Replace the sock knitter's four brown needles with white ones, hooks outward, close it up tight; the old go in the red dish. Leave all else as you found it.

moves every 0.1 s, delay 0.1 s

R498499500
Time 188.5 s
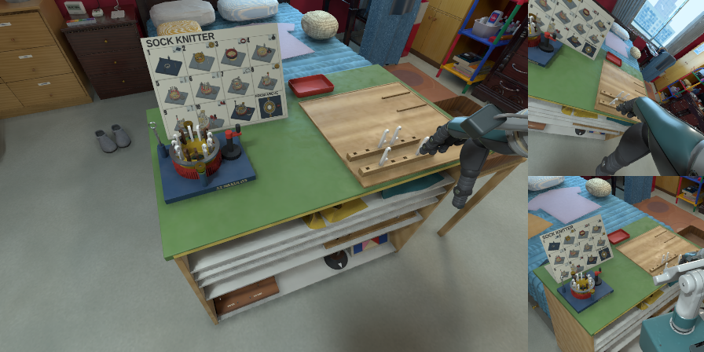C549 R575583324500600499501501600096t515488623i521606624m504606625r487607622l472604602e624547234 E500549

hold
Ri501500500r500489501l500498501
Ri502500500m501500500r500458494l502476507
Rm502500500r502436467l506446496
Rr503447447l507438468
Ri501500500r502475452l504460454
hold
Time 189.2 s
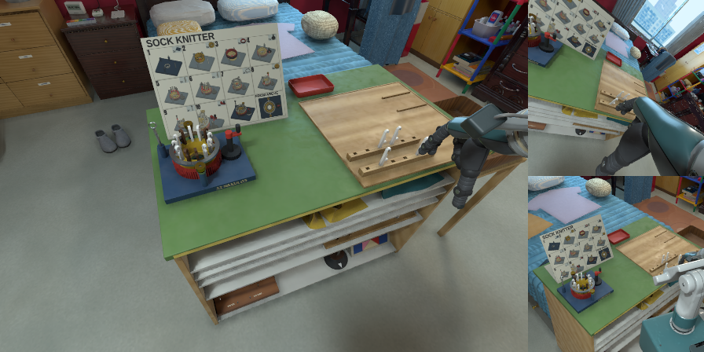C549 R575583324500600499501501600096t515488623i523606624m506606625r490540582l478542588e624547234 E500549

Rl501500485
Rr500500498l501500497
R498497500l501500498e500496499
R498490500e500490499
R498481500r500500499l500500498e500482500
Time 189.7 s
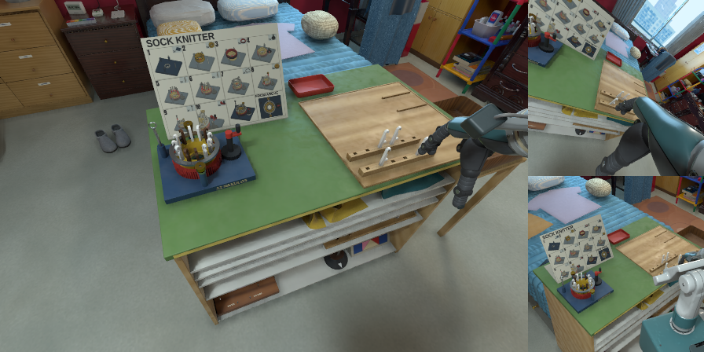C549 R575583323500600499501501600096t515488623i524605624m506606625r490540567l479539563e624547234 E500549

R498473500l500500498e500478501
R498469500e500479502
R498471501e500480502
R498478501e500481501
R498482500e500482500
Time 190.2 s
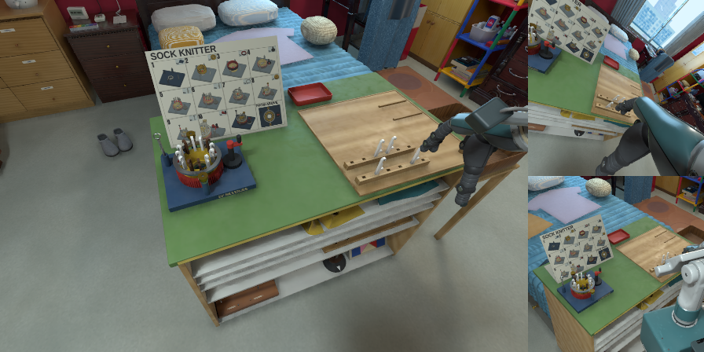C549 R575581324500600499501501600096t515488623i524605624m506606625r490540566l478539560e624548235 E500549

R497483500e500478498
R497487500e500475497
hold
hold
R498501500
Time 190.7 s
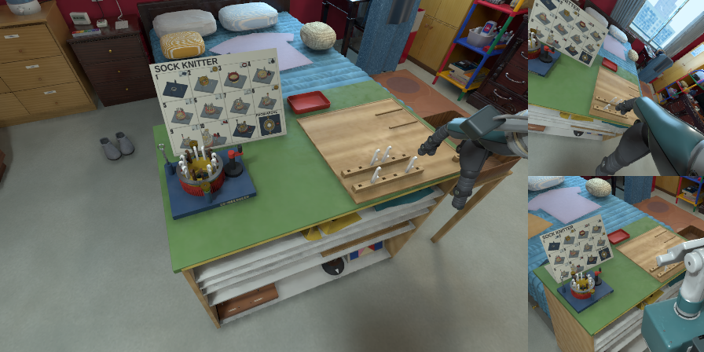C549 R575584324500600499501501600096t515488623i524605624m506606625r490540566l478539560e624548234 E500549

hold
hold
hold
B501499505
B502496514
B503493525
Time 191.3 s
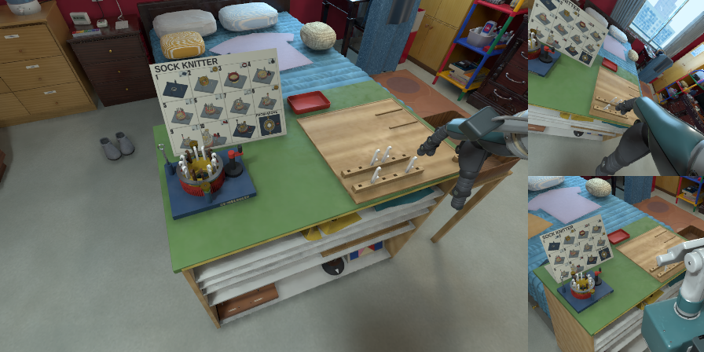C549 R575584324500600499501501600096t515488623i524605624m506606625r490540566l478539560e624548234 E500549

B504490534
B506488543
B507485551
B509483559
B510481566
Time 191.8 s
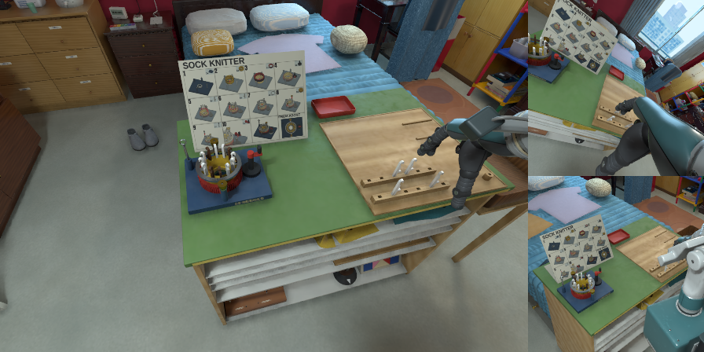C549 R575584324500600499501501600096t515488623i524605624m506606625r490540566l478539560e624548234 E500549

B511480573
B511479578
B512478583
B513477586
B513476588
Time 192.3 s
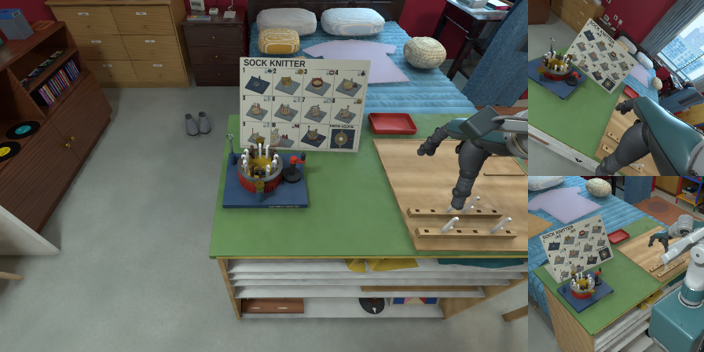C549 R575584324500600499501501600096t515488623i524605624m506606625r490540566l478539560e625548239 E500549

B513475588
B513475588
B513476587
B513477585
B512478582
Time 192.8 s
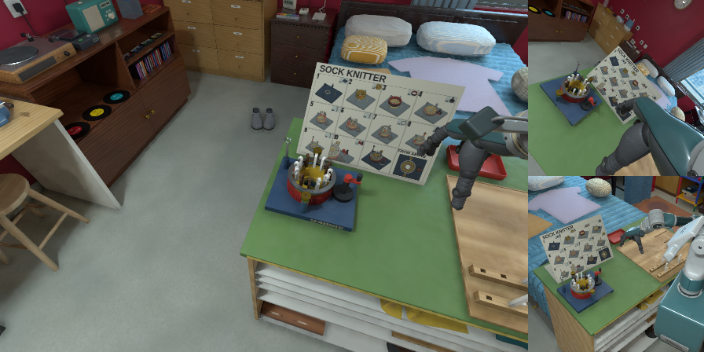C549 R575584324500600499501501600096t515488623i524605624m506606625r490540566l478539560e625548238 E500549

B512479577
B510480571
B509482564
B508484558
B507486550
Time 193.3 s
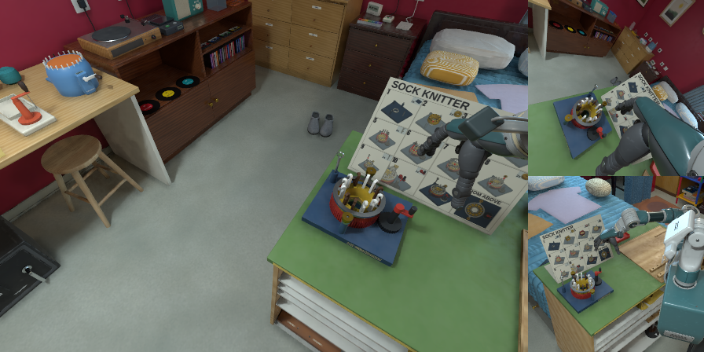C549 R575584323500600499501501600096t515488623i524605624m506606625r490540566l478539560e624548234 E500549

B506488541
B504491531
B503494521
B501497512
hold
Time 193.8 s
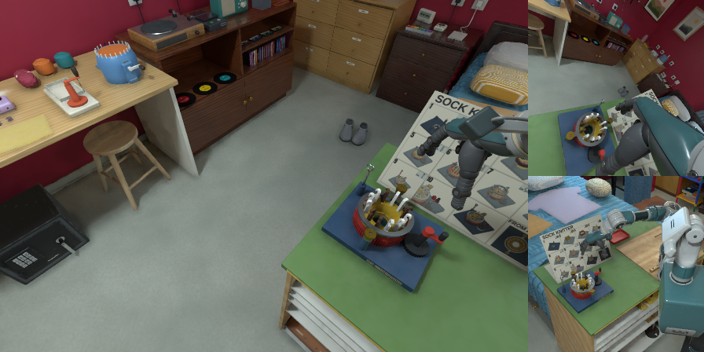C549 R575584323500600499501501600096t515488623i524605624m506606625r490540566l478539560e624548234 E500549

hold
hold
hold
hold
hold
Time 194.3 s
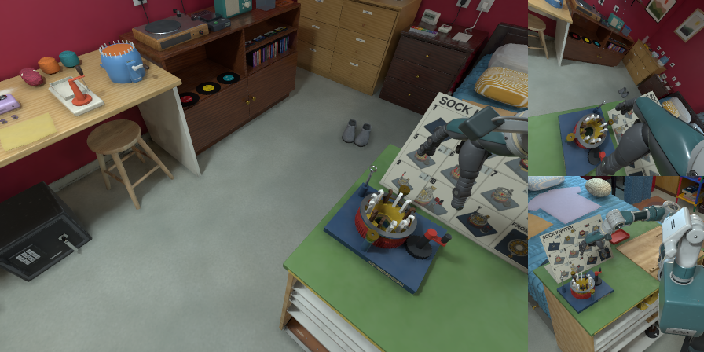C549 R575584324500600499501501600096t515488623i524605624m506606625r490540566l478539560e624548234 E500549

hold
E498500
E484500
E456499
E421499
E387498
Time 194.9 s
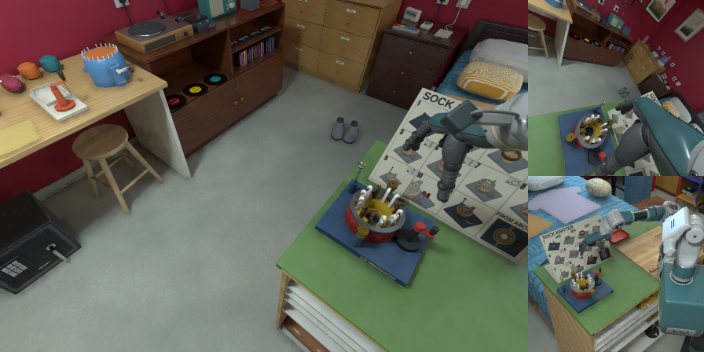C549 R562584332500600499488501599096t515488623i524605624m506606625r490540566l478539560e623548250 E493549

E363498
E352498
E355498
E372498
E401498
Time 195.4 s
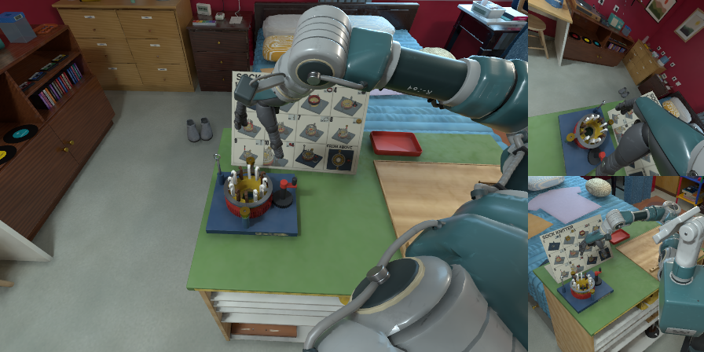C548 R489584350500600499431501573096t515488623i524605624m506606625r490540566l478539560e587548320 E456548

E438499
hold
hold
hold
hold
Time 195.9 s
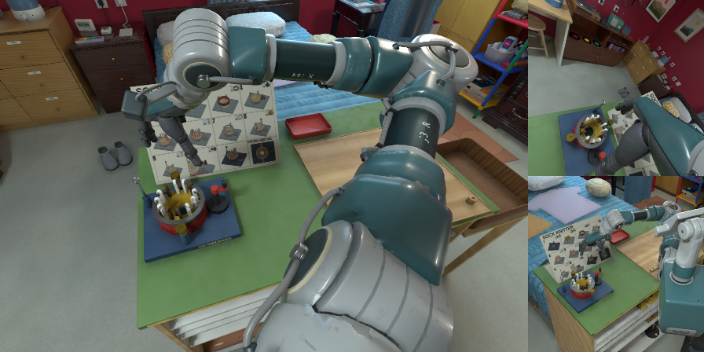C548 R456584342500600499414501551096t515488623i524605624m506606625r490540566l478539560e559548341 E440548

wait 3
R498499497499500500500
R496500495496501501500
R493502492492503503500
R490504488487505505500
R488504484482507506500
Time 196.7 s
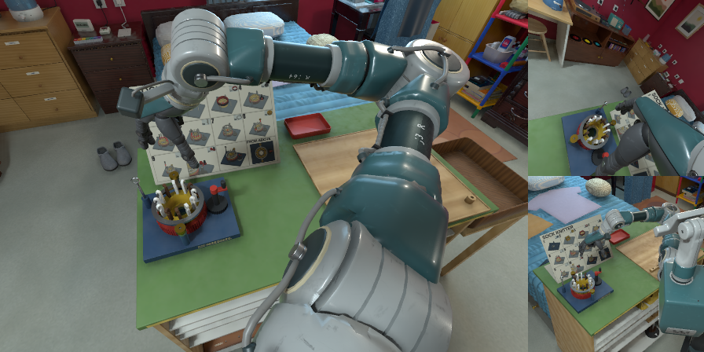C548 R455585340499600494415502552096t515488623i524605624m506606625r490540566l478539560e558551341 E440548

R485504480476509508500
R481502478471512509500
R478500477467514509500
R476497476462515508500
R474493477457518507500
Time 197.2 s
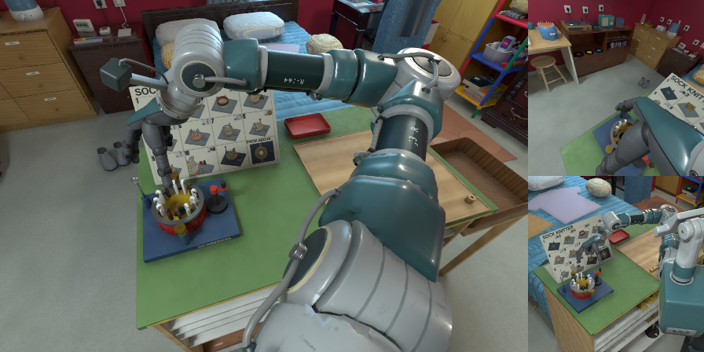C548 R445586329479584450425519564096t515488623i524605624m506606625r490540566l478539560e556557343 E440548

R472488479452520507500e492515503
R470485484447522505500
R469481491443523503500
R469481499438524501500e491521501
R468482509435525498500e492522500
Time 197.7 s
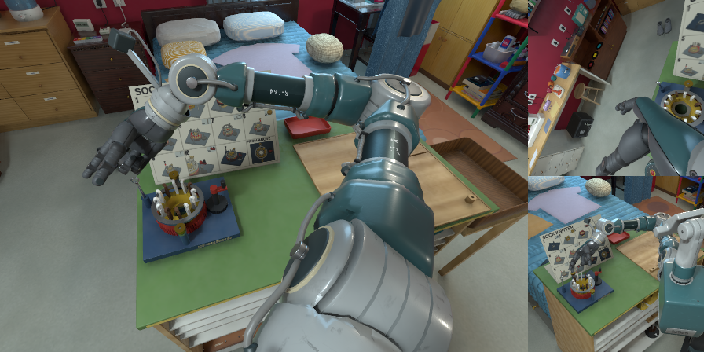C548 R431577320450525417442562553096t515488623i524605624m506606625r490540566l478539560e552565344 E440548

R468485520431525495500e489523500
R469488529427524494500e488526499
R470487539425525496500e489525498
R473485548423526498500e489521498
R478487554422526499500e488516499
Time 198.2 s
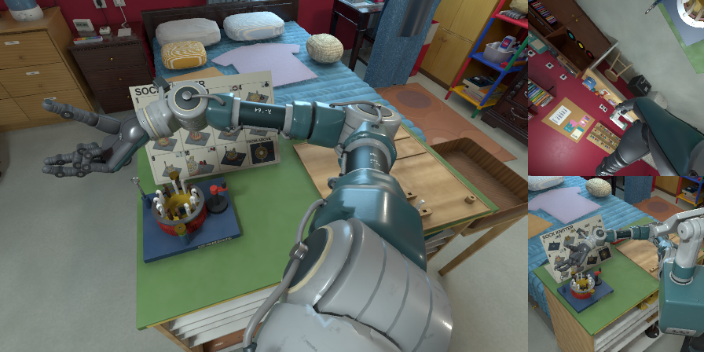C548 R413567337418446479454582466096t515488623i524605624m506606625r490540566l478539560e544579343 E440548

R484498556421525500500e488514499
R488514554421524500500
R492530548421522499500
R495543538421522499500e486513499
R499552526423522498500
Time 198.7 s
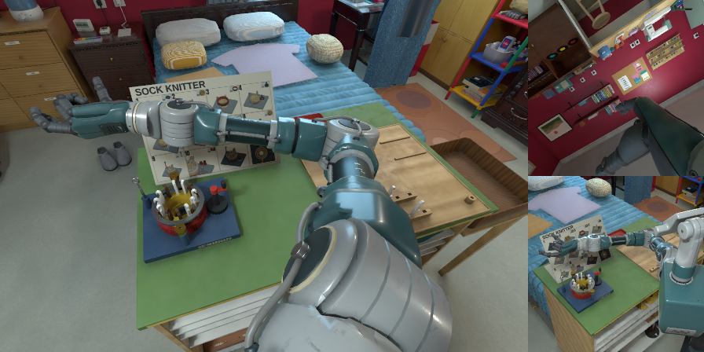C548 R407572365428481567431506428096t515488623i524605624m506606625r490540566l478539560e539585343 E440548

R503554514428523497500
R509546508438524496500
R514533507450525495500
R518522506459524494500
R521517501464522493500
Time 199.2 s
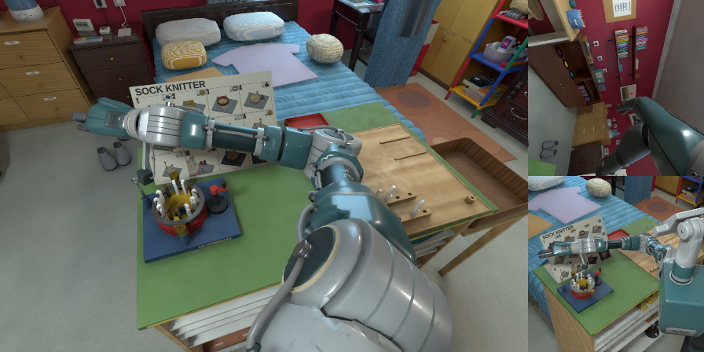C548 R412601375463572558411455498096t515488623i524605624m506606625r490540566l478539560e532590343 E440548

R522514495467520492500
R521513490469518492500
R520511487472516492500
R520509485475514492500
R520505486478513492500e495502500
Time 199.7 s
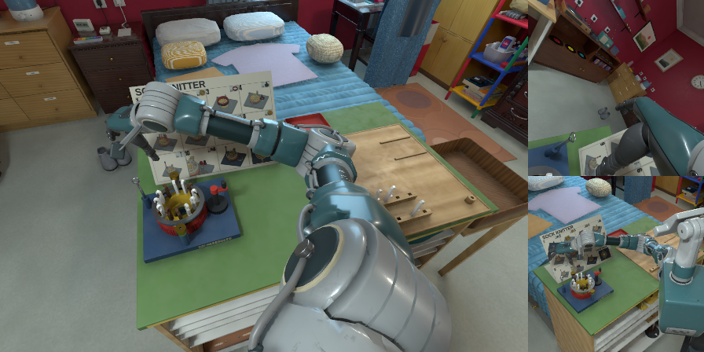C548 R423609370487597519414480546096t515488623i524605624m506606625r490540566l478539560e530590343 E440548

R520500490483512492500e495505499
R520496499489511493500e496506498
R520492507496511495500e499505498
R519491512499510497500e502504498
R516492510501508498500e502504498
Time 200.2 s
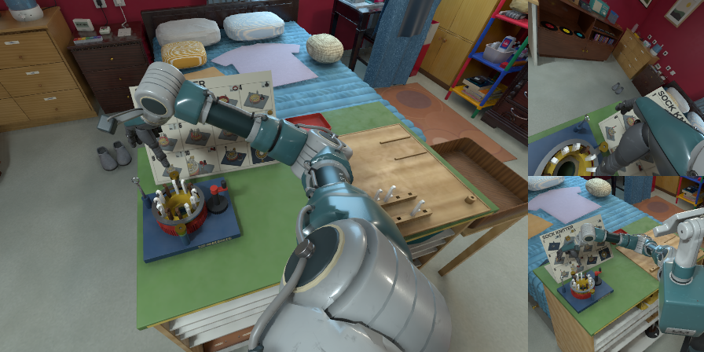C548 R433608368498600499424500565096t515488623i524605624m506606625r490540566l478539560e529592342 E440548

R512494508501506499500e501503498
R507497504501504499500e501501499
R504497502e500501499
hold
hold
